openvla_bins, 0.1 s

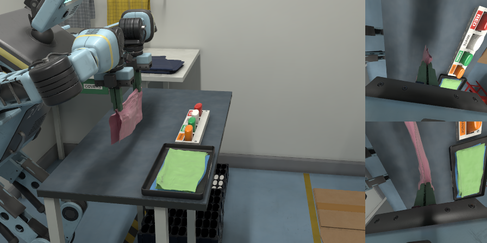R -198 -45 1366, 6 92 38, 98 2 -21, 2. L -158 -115 1547, 6 93 37, 98 2 -20, 2. Base. Camera 642, -2 -93 -38

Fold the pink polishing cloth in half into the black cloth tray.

128 131 120 128 127 127 0 128 131 120 128 128 128 0 128 128 128
